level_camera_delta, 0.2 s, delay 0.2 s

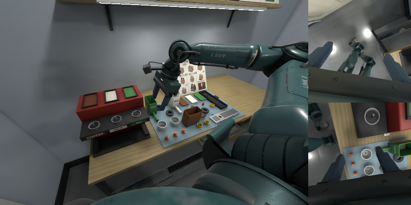R 17 274 355, -29 96 -1, -42 -12 90, 67. L -505 179 -53, 1 100 1, 27 -1 96, 110. Base. Head -34 38. Camera 529, 0 62 79, 100 0 0

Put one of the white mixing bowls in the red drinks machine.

R512554522495535504500 L500500500 B500500500 E501500
